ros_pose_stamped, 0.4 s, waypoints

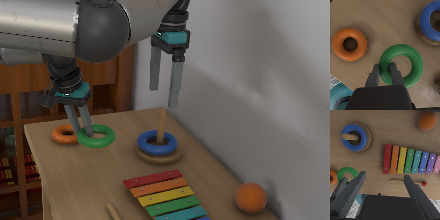R 499 -99 237, 0 0 -100, 0 -100 0, 80. L 381 77 71, 27 9 -96, 71 -69 14, 21. Camera 131 -787 569, 43 79 -43, 89 -44 9
right_pose: {position: {x: 0.4994, y: -0.0990, z: 0.2370}, orientation: {x: 1.000, y: 0.000, z: 0.000, w: 0.000}}
right_gripper: {position: 0.0800}
left_pose: {position: {x: 0.3807, y: 0.0770, z: 0.0715}, orientation: {x: 0.908, y: 0.393, z: 0.145, w: 0.013}}
left_gripper: {position: 0.0215}

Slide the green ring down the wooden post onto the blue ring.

right_pose: {position: {x: 0.4995, y: -0.0991, z: 0.2369}, orientation: {x: 1.000, y: 0.000, z: 0.000, w: 0.000}}
left_pose: {position: {x: 0.4807, y: 0.0739, z: 0.1575}, orientation: {x: 0.974, y: 0.171, z: 0.138, w: 0.048}}
left_gripper: {position: 0.0000}
